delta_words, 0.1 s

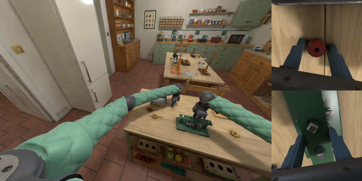R 452 591 445, 0 100 0, -30 0 -96, 44. L 382 686 695, 0 100 0, 53 0 85, 42. Base. Camera 1499, 0 59 81, 100 1 0

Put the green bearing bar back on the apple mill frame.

R down 1 tipaway 0 open 15 L right 0 close 40 B500500500
